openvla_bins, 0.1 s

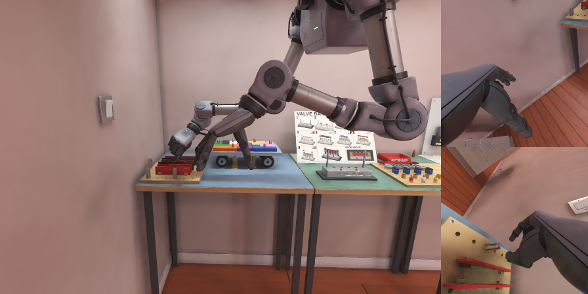R -196 49 1134, -49 83 26, -31 11 -94, 12, tips 15 27 124, 22 66 126, 5 43 74, -11 40 66, -27 38 59. L 14 43 619, 1 99 15, 100 0 -9, 96, tips 15 12 123, 26 -105 124, 5 -106 125, -16 -106 122, -40 -102 103. Base. Camera 415, 0 -97 -24

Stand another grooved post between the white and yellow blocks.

127 128 127 128 126 128 32 128 128 128 128 128 128 128 128 128 128 128 128 128 128 128 128 128 128 128 128 128 255 128 128 128 128 128 128 128 128 128 128 128 128 128 128 128 128 128 128
